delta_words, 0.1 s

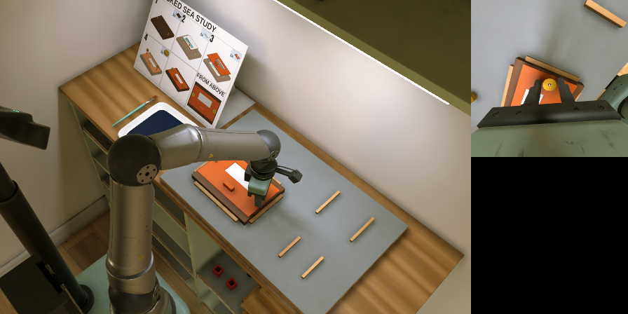R 69 1143 742, 0 100 0, -31 0 -95, 34. Base. Camera 1203, 0 79 61, 100 0 0

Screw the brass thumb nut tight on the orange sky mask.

R ccw 28 B500500500
